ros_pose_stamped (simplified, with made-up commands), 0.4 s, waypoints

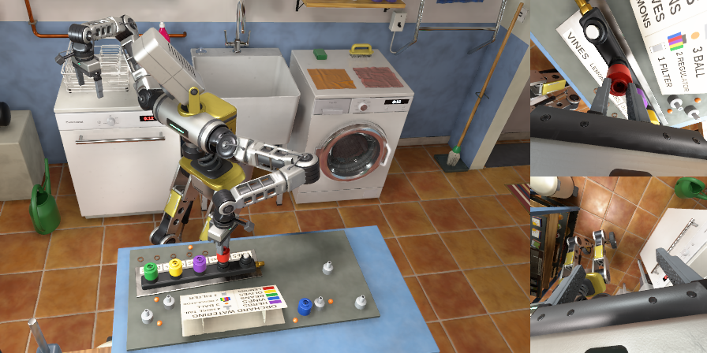R 251 -316 418, 0 0 -100, 0 -100 0, 110. L 280 413 153, 0 0 -100, 98 22 0, 25. Base. Camera 991 1098 1316, -60 -46 -65, -66 75 8
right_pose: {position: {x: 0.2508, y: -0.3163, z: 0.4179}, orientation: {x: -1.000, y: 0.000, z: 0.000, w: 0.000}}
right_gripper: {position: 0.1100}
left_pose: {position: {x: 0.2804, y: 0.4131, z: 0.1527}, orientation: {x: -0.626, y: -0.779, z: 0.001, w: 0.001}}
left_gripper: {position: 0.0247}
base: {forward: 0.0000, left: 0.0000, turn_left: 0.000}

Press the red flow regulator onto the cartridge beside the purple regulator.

left_pose: {position: {x: 0.2800, y: 0.4139, z: 0.1340}, orientation: {x: -0.627, y: -0.779, z: 0.002, w: 0.000}}
left_gripper: {position: 0.0012}
